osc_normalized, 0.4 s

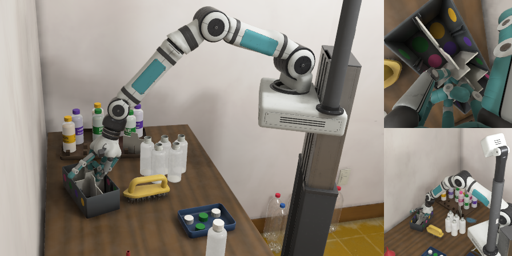R 686 344 73, 24 24 -94, 67 -74 -2, 1, tips 0 -4 145, 112 -36 129, 6 9 145, -6 9 145, 20 7 93. Base. Camera 226 1565 854, 11 -90 -41, -99 -15 6

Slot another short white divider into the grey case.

[0.001, -0.001, -0.005, 0.000, 0.000, 0.000, 0.83, 0.000, -0.180, 0.092, 0.000, 0.000, 0.000, 0.081, 0.115, 0.061, -0.078, 0.113, 0.059, 0.000, 0.000, 0.000, 0.000, 0.000, 0.000]
